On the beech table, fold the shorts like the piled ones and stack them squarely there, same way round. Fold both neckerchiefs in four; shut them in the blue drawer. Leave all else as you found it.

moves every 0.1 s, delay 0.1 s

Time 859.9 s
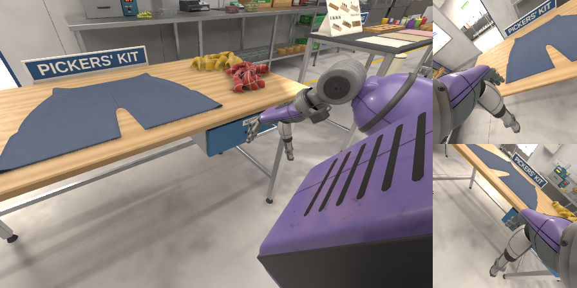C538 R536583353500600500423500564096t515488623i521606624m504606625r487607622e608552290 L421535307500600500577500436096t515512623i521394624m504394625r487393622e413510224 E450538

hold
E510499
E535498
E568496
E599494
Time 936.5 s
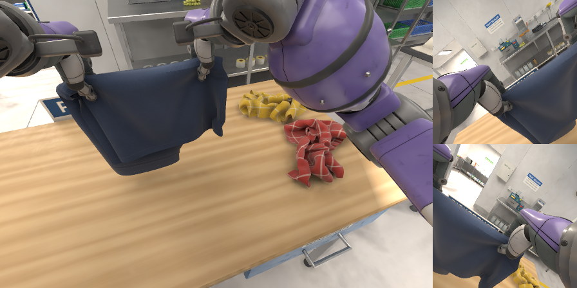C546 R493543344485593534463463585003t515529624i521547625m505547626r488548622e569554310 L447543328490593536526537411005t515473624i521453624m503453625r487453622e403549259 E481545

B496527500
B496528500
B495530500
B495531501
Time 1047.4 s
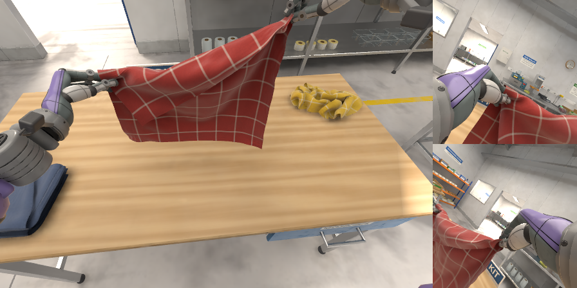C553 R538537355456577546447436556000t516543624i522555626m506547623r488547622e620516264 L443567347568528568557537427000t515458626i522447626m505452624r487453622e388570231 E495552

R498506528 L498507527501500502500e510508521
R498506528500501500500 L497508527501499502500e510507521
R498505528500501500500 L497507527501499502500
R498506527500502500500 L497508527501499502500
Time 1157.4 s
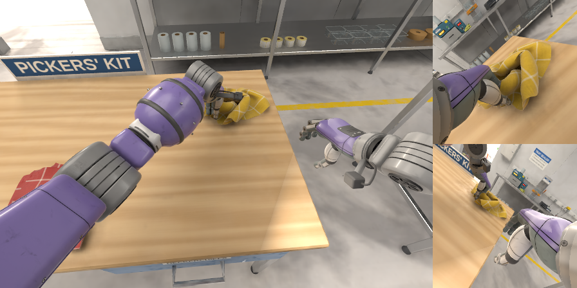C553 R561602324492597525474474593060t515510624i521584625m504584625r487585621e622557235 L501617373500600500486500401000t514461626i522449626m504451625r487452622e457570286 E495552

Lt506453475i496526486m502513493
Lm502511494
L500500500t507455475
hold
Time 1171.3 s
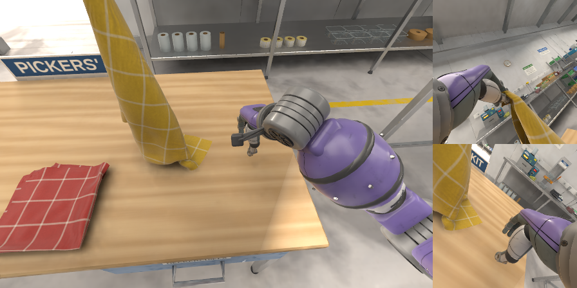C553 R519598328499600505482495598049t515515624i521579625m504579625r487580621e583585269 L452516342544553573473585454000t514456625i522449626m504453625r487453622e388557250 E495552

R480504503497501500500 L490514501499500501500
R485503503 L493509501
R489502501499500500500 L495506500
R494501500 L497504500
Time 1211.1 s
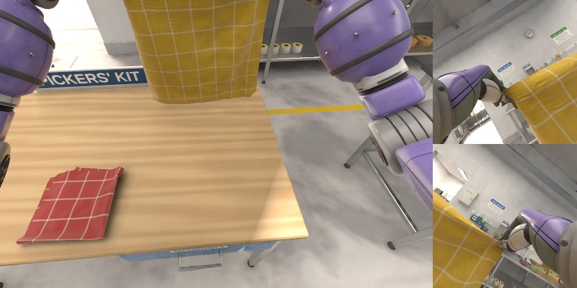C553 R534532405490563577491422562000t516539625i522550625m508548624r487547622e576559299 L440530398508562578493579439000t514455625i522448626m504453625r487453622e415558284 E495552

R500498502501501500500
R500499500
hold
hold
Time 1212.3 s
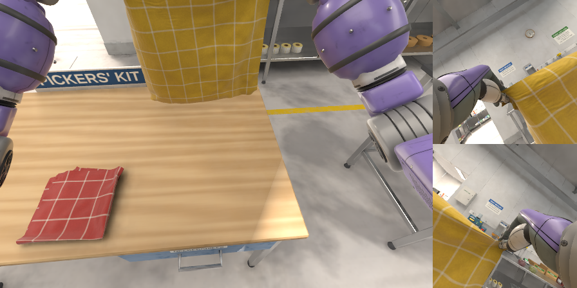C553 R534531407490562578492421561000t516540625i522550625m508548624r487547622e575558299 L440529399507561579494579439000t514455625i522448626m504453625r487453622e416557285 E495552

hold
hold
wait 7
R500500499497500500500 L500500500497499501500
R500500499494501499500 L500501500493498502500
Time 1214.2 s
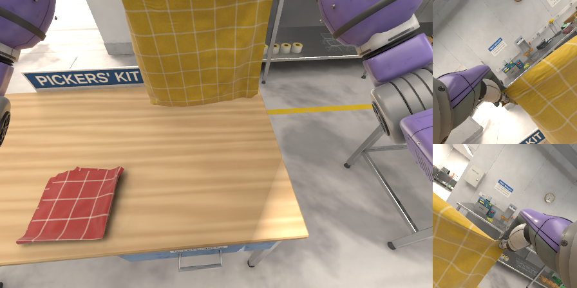C553 R534532405494583556493444583000t516540625i522550626m508549625r487547622e572547304 L439532398488585552495552415000t514455625i522448626m504453625r487453622e421543293 E495552

R500501499490501498500 L500501500488495504500
R500500500492501499500 L499502500491497504500
hold
R500500500
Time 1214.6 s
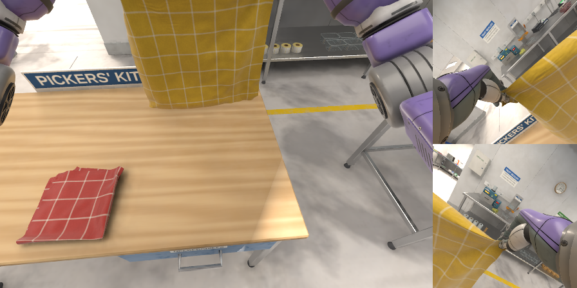C553 R535533404497590544493456589000t516540625i522550626m508549625r487547622e569541306 L439532397481591537499537407000t514454625i522447626m504453625r487453622e427535296 E495552

hold
hold
hold
hold
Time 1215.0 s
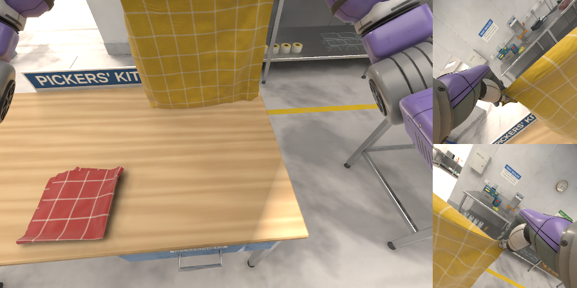C553 R535533404497591542494458590000t516540625i522550626m508549625r487547622e569540306 L438533397479592535498535406000t514454625i522447626m504453625r487453622e427535296 E495552

hold
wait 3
L500500500499499500500
hold
L501499500500500500500
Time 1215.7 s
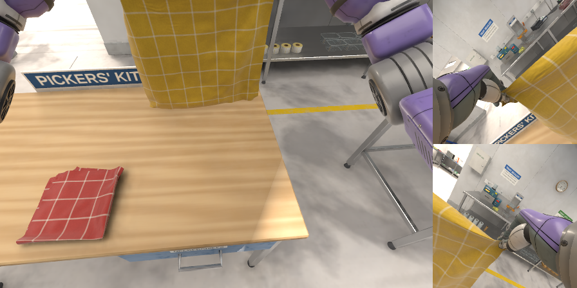C553 R535533404497591542494458590000t516540625i522550626m508549625r487547622e569540306 L438533397479592535499535406000t514454625i522447626m504453625r487453622e427534296 E495552

hold
R500501499 L500501499
R500503497 L499504497501500500500
R501507496499500500500 L499507495
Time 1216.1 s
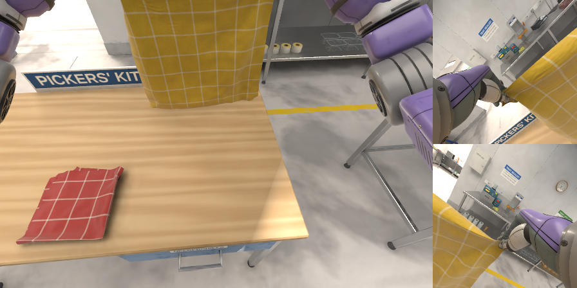C553 R535533404497591542493458590000t516540625i522550626m508549625r487547622e569540306 L439533397479592534499535406000t514454625i522447626m504453625r487453622e427535296 E495552

R501509494 L500509494502500500500
R501511492 L500510493503500500500
R502512491499500500500 L500512490503500500500e486516491
R501512490 L500512488503500500500
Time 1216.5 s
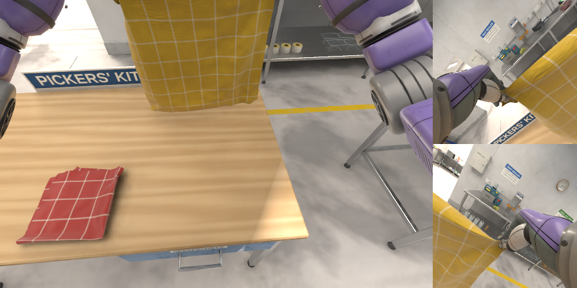C553 R535537401497591542493458591000t516540625i522551626m508549625r487547622e571544305 L438536395479591537499538407000t514454625i522447626m504453625r487453622e424540294 E495552

R501511487 L500512486503500500500
R502511484500500500500 L500511484502500500500
R502509480501500500500 L500509480502500499500
R502508477502500500500 L501508477502501499500
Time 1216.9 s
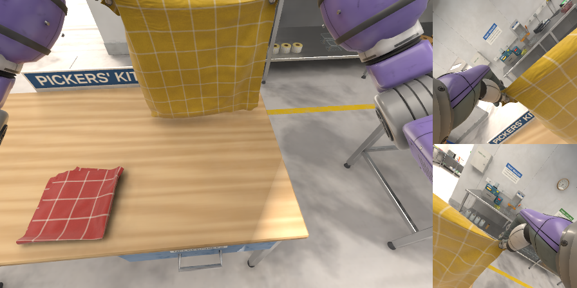C553 R536542395497591542493458591000t516540625i522551626m508549625r487547622e575549303 L439542388479589541499542409000t514454625i522447626m504453625r487453622e418547290 E495552

R502509474502500500500 L501509474502500499500
R503509471502500500500e520514485 L502509471502500500500
R503509469502500500500 L503510470502500499500
R502510469502500500500 L503510469503501499500
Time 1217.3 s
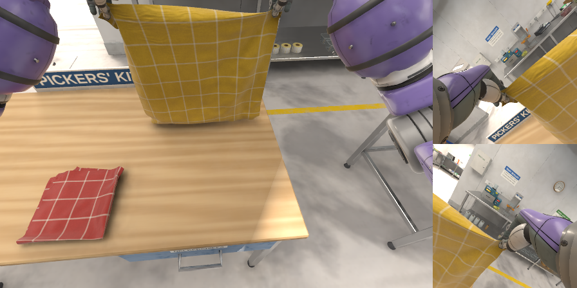C553 R537546384497589545493455589000t516540625i522550626m508549625r487547622e582556297 L439545377480587545499546411000t514454625i522448626m504453625r487453622e412555284 E495552

R502513471503500500500 L502513470
R502515472503500500500 L501515472502500499500
R502517474503500501500 L501517474503500499500e485514478
R502519474502500501500 L502520475503501499500e485514475
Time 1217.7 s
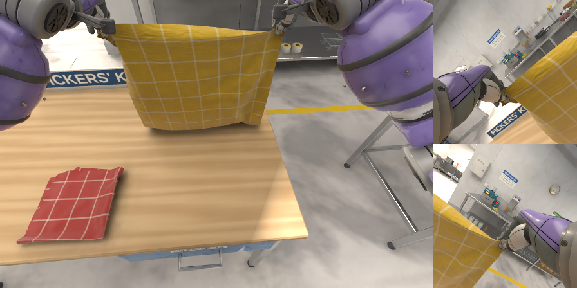C553 R537551372497587549494451587000t516540625i522550626m508549625r487547622e589563290 L440551365482586549499549413000t514455625i522448626m504453625r487453622e406562275 E495552

R502521475502500500500 L501521476503501499500e487514475
R502521476503500500500 L501521476503500499500e489514474
R502524476503500500500 L501524476503500499500
R502522477503500500500 L502522477503501499500
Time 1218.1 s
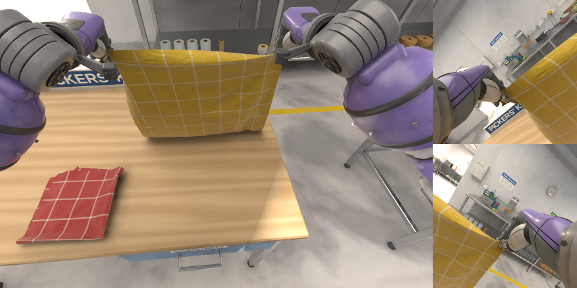C553 R538560361496585553494447585000t516540625i522550626m508549625r487547622e595570280 L441560354483583553499553415000t514455625i522448626m504453625r487453622e400568264 E495552

R502523477503500500500 L502523477503501499500
R501523478503500500500 L501522477503501499500
R501523478502500500500e512507475 L501523478502501499500
R501524478502500500500 L501524478502501499500
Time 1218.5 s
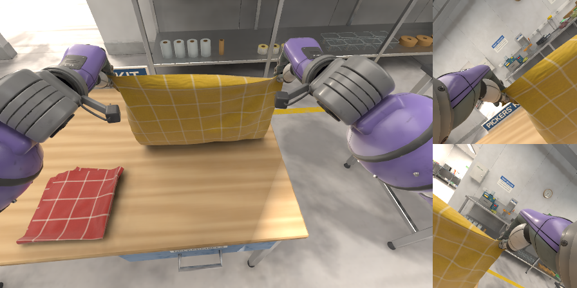C553 R539569352495582557494443582000t516540625i522550626m508549625r487547622e600575269 L442569345485581557498557418000t514455625i522448626m504453625r487453622e396573252 E495552

R502524479503500500500 L501524479503500499500
R502524479503500500500 L501524480503501498500
R502524480503500500500 L501525480503501498500e494503471
R502524480503500500500 L501525480503501499500
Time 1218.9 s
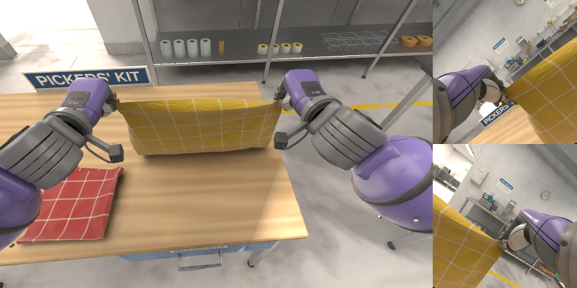C553 R539579343495580560494440579000t516540625i522550626m508549625r487547622e604578257 L442579336488579561499561421000t514454625i522448626m504453625r487453622e394576239 E495552

R502526480503500500500 L501526479503501499500
R501525480503500500500 L501524480503501499500
R501526480502501500500e502504473 L501525480502501499500
R501526480502501500500e502503474 L501526481502501499500
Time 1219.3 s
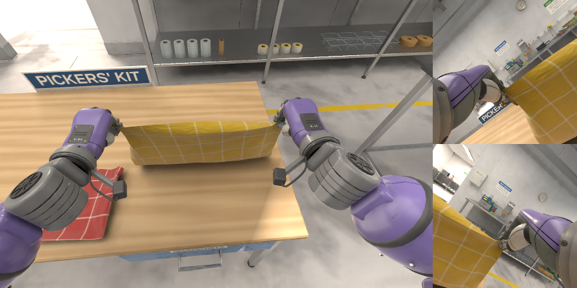C553 R540590334495577564494436577000t516540625i522550626m508549625r487547622e606581245 L443589327490576564498564423000t514454625i522448626m504453625r487453622e393577227 E495552

R502525480503500500500 L501526480503501499500
R502526479503500501500 L501526480503500498500
R502525480503500501500 L501524480503500498500e505502474
R502526480502500500500 L501526479502501499500
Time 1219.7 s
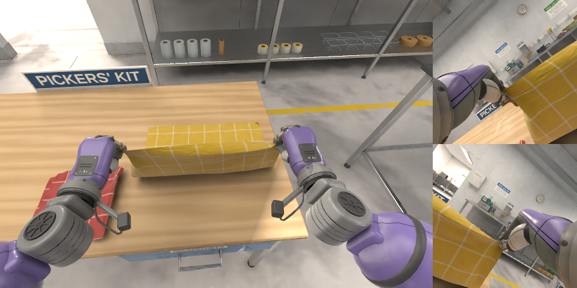C553 R541600326495574567495433574000t516540625i522550626m508549625r487547622e607582233 L444600319492574567499567426000t514454625i522448626m504453625r487453622e394579215 E495552

R501525480502500500500 L501525480502501499500
R502525480502500500500 L501526480502501499500
R502525480502500500500e496500479 L501525480502501499500
R502525480502500500500e496500481 L501525480502501499500
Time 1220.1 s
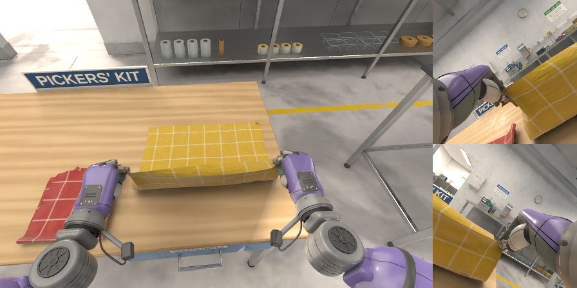C553 R541611318494572569495431572000t516540625i522550626m508549625r487547622e605583221 L444611311494572570499570428000t514454625i522448626m504453625r487453622e398579205 E495552

R502525480503500500500e495500481 L501525480503501499500
R502524480e494500483 L501524480503501499500
R501523480502501500500e494500485 L500523481502501499500
R501522481502501500500 L500522482502501499500
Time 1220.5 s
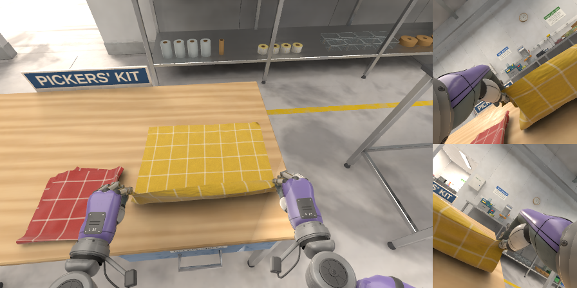C553 R542621309494570571495428570000t516540625i522550626m508549625r487547622e603583213 L445621302496569572499572431000t514454625i522448626m504453625r487453622e402580196 E495552

R501520482502500500500 L501520482
R502519483 L501518482501501499500
R502517484501500500500 L501516484501501499500
R502515485 L500515485501501499500
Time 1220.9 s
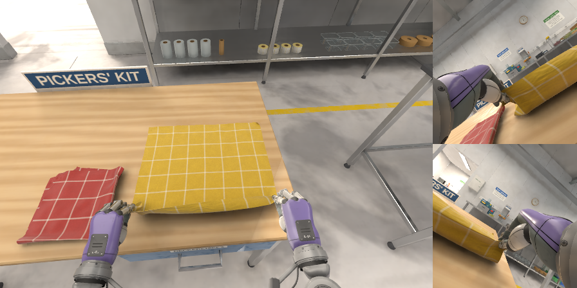C553 R542628302494568573495427568000t516540625i522550626m508549624r487547622e601583209 L445628296497568574499574432000t514454625i522448626m504453625r487453622e404580192 E495552

R501512487 L500513487500501499500
R501511488 L501512488500501499500
R501510490 L501510490
R501509491501500500500 L500508490500501499500
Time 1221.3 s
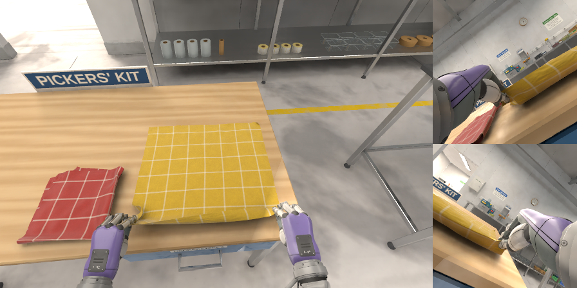C553 R543634296494568573495426567000t516540625i522550626m508549624r487547622e601583207 L446635289500567574499574433000t514454625i522448626m504453625r487453622e404579191 E495552

R501507492 L500507492
R501505494 L500505494
L500503497
hold
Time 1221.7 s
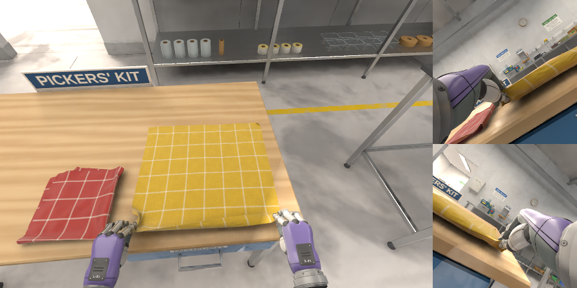C553 R543637293494567574495426567000t516540625i522550626m508549624r487547622e600583206 L446637286500567574499574433000t514454625i522448626m504453625r487453622e404579191 E495552

R500500500 L499500500501500500500
hold
L500500500
Rt505540477i496475487m497490494 Lt506461477i496527486m501511493r500499500
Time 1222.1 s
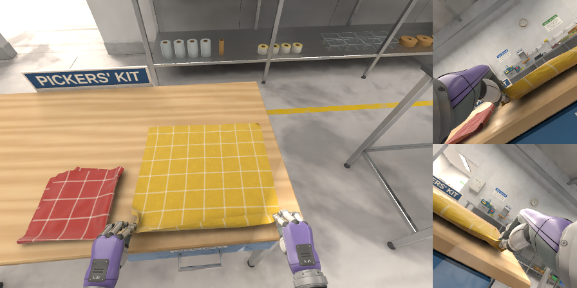C553 R543637293494567574495426567000t516540625i522550626m508549624r487547622e600583206 L446637286500566575499575434000t514454625i522448626m504453625r487453622e404579191 E495552

Rt502526487i497487493m497498497r499507501 Lt504477488i498515493m500501497r500493501
R499499500t500501497i499506499m497510500r500515501 L501499500t502504498i499496499m500489500r499482502
Rt500486500i501516500m498518502r500518501 L501498500t500520500i498486500m500480500r500482500
R499499500t502483500i503517500m498517501r501511499 Lt500523500i497484499m500480501r501489499
Ri501514500m499512501r500508499 Lt500520501i498486499m500487500r501493499
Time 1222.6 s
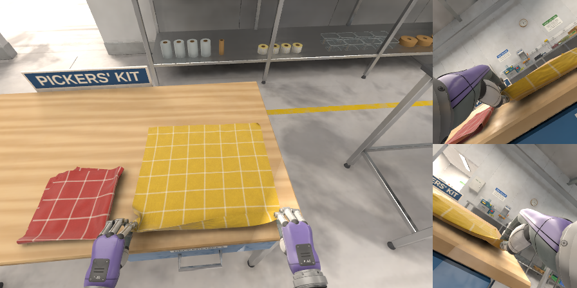C553 R543637293494567574495426567004t514538623i520557625m505558625r487561622e600583206 L446637286500566575499575434001t515459623i523443626m504442625r486438623e404579190 E495552

Rt500494500i500505500m499504500 L501500500t500507500i499495499m500497500
Rt500499500r500503500 Lt500501500
Rt500501500i500499500 Lt500498500
hold
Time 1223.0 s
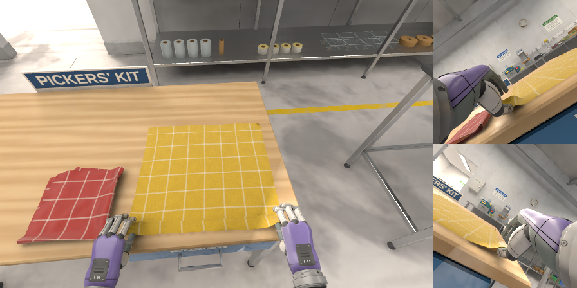C553 R543637293494567574495426567029t515525624i521569625m504569625r487568622e600583206 L446637286500566575499575434029t515475624i521431625m504431625r487431622e404579190 E495552

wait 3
R502498496 L497498497
R505495491 L494495493
R507494488 L493493490
R507494488 L492493489
